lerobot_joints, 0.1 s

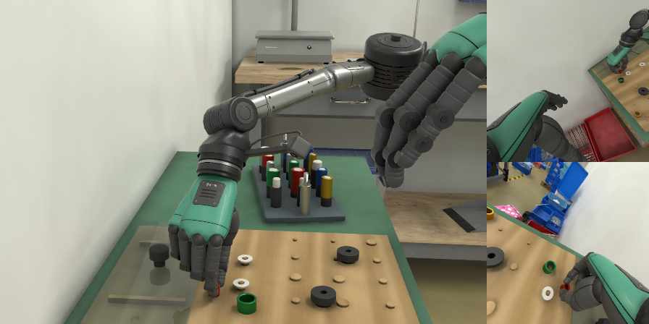R joints 108 11 -105 55 125 -51 -42, 645 47 847, 0 -1 -100, 28 96 -1, 1, tips 15 35 124, 16 60 125, 7 43 71, -10 40 64, -21 40 58. L joints 108 79 -51 122 88 -99 41, 440 295 1094, 0 1 -100, -100 1 0, 96, tips 15 12 123, 21 -106 124, 4 -106 125, -13 -107 122, -28 -104 102. Torso joints 161. Base. Camera 603 702 1227, 1 -95 -31, -100 -1 1
{"right_j1.pos": 108.2, "right_j2.pos": 11.4, "right_j3.pos": -105.0, "right_j4.pos": 54.9, "right_j5.pos": 125.2, "right_j6.pos": -51.5, "right_j7.pos": -41.6, "right_grip.pos": 1, "right_thumb_x.pos": 15.1, "right_thumb_y.pos": 35.2, "right_thumb_z.pos": 124.0, "right_index_x.pos": 15.7, "right_index_y.pos": 59.6, "right_index_z.pos": 124.9, "right_middle_x.pos": 6.7, "right_middle_y.pos": 43.4, "right_middle_z.pos": 71.5, "right_ring_x.pos": -10.1, "right_ring_y.pos": 40.0, "right_ring_z.pos": 63.7, "right_little_x.pos": -21.1, "right_little_y.pos": 39.6, "right_little_z.pos": 57.9, "left_j1.pos": 107.6, "left_j2.pos": 78.6, "left_j3.pos": -51.4, "left_j4.pos": 122.5, "left_j5.pos": 88.1, "left_j6.pos": -98.7, "left_j7.pos": 41.1, "left_grip.pos": 100, "left_thumb_x.pos": 15.1, "left_thumb_y.pos": 12.0, "left_thumb_z.pos": 123.1, "left_index_x.pos": 21.1, "left_index_y.pos": -105.7, "left_index_z.pos": 124.2, "left_middle_x.pos": 4.0, "left_middle_y.pos": -106.2, "left_middle_z.pos": 125.3, "left_ring_x.pos": -12.5, "left_ring_y.pos": -106.9, "left_ring_z.pos": 121.5, "left_little_x.pos": -28.1, "left_little_y.pos": -104.4, "left_little_z.pos": 102.2, "t1.pos": 161.3, "forward.pos": 0.0, "left.pos": 0.0, "turn_left.pos": 0.0}

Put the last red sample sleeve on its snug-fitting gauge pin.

{"right_j1.pos": 109.8, "right_j2.pos": 13.4, "right_j3.pos": -105.5, "right_j4.pos": 57.8, "right_j5.pos": 125.3, "right_j6.pos": -51.1, "right_j7.pos": -40.1, "right_grip.pos": 0, "right_thumb_x.pos": 16.1, "right_thumb_y.pos": 49.1, "right_thumb_z.pos": 119.1, "right_index_x.pos": 17.8, "right_index_y.pos": 46.8, "right_index_z.pos": 120.6, "right_middle_x.pos": 6.7, "right_middle_y.pos": 43.4, "right_middle_z.pos": 68.5, "right_ring_x.pos": -10.1, "right_ring_y.pos": 40.0, "right_ring_z.pos": 60.7, "right_little_x.pos": -20.5, "right_little_y.pos": 39.9, "right_little_z.pos": 56.3, "left_j1.pos": 107.6, "left_j2.pos": 78.5, "left_j3.pos": -51.4, "left_j4.pos": 122.5, "left_j5.pos": 88.1, "left_j6.pos": -98.7, "left_j7.pos": 41.1, "left_grip.pos": 100, "left_thumb_x.pos": 15.1, "left_thumb_y.pos": 12.0, "left_thumb_z.pos": 123.1, "left_index_x.pos": 21.1, "left_index_y.pos": -105.7, "left_index_z.pos": 124.2, "left_middle_x.pos": 4.0, "left_middle_y.pos": -106.2, "left_middle_z.pos": 125.3, "left_ring_x.pos": -12.5, "left_ring_y.pos": -106.9, "left_ring_z.pos": 121.5, "left_little_x.pos": -28.1, "left_little_y.pos": -104.4, "left_little_z.pos": 102.2, "t1.pos": 161.3, "forward.pos": 0.0, "left.pos": 0.1, "turn_left.pos": 0.0}
